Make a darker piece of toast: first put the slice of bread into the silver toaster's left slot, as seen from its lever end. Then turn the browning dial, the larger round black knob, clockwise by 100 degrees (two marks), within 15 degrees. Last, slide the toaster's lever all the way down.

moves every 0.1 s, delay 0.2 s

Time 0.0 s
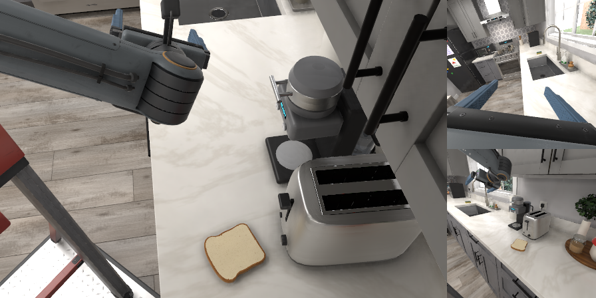C554 R468622409481534592593536506128e383560341

hold
R501503497500501500500
R503507493499503499500
R506515485498506498500
R509523476496509498500
R512530467495512498500
R514536460494514498500
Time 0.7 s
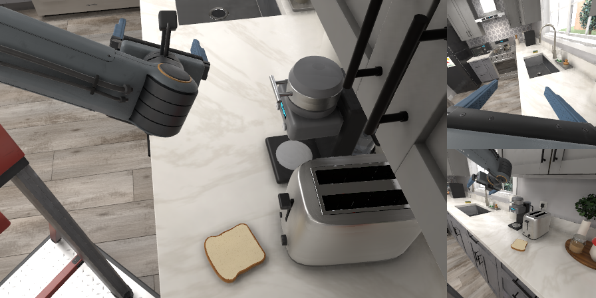C554 R469626405487536592594535499128e382560340

R516541457494515497500
R517542456493516496500
R517542456493517496500
R517541455493517496500
R517542455493517496500
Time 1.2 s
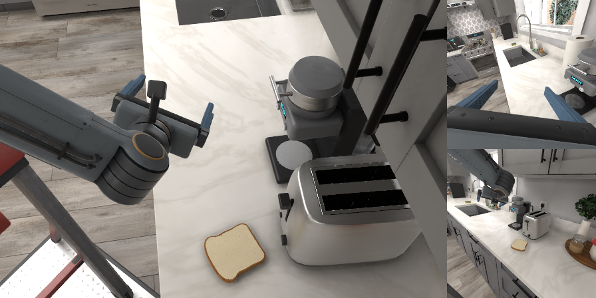C554 R477644386511544589592529475128e379559337

R517542456493517496500
R517542456493517496500
R517542455493518496500
R517542455493518496500
R517542455493517496500
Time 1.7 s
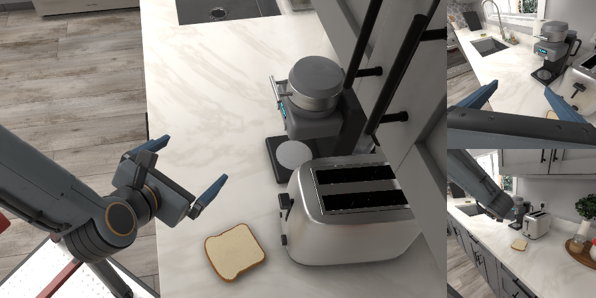C554 R486668360542552575580518443128e382560333

R517542457493517497500
R517542459493516498500
R517542466494515498500
R518541475495512499500
R516537487495509500500
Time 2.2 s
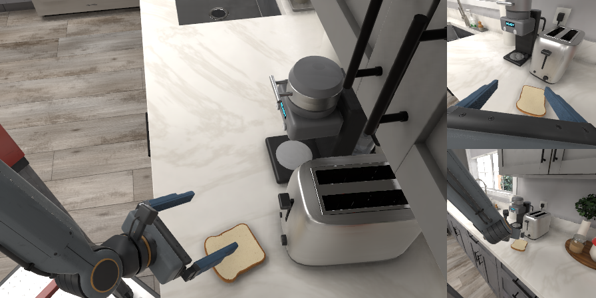C554 R495689338564556553560506421128e392563326

R515532497496507500500
R511524502498505499500
R507517503499503499500
R504508502499502499500
R502503501
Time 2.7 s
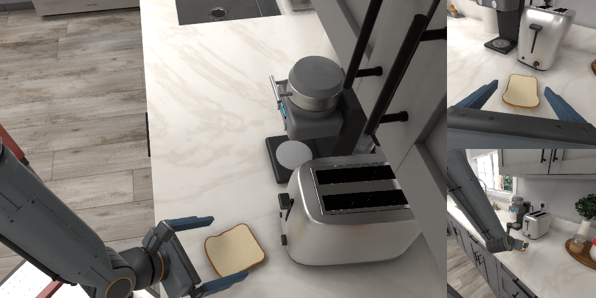C554 R502706333571557541549501413128e407570322

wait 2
R500500500
R502502500
R504503500
R505504500
R504504500
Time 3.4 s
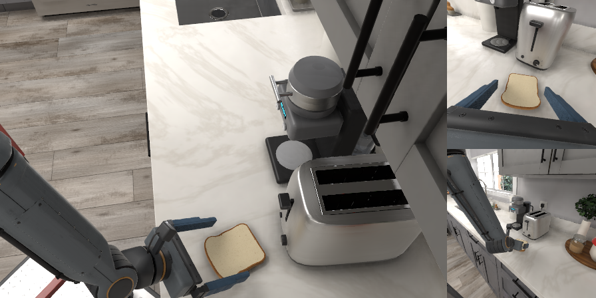C554 R503708333572557540548500412128e409572322

R504504500
R504504501
R504504502500501500500
R503504502
R503504502
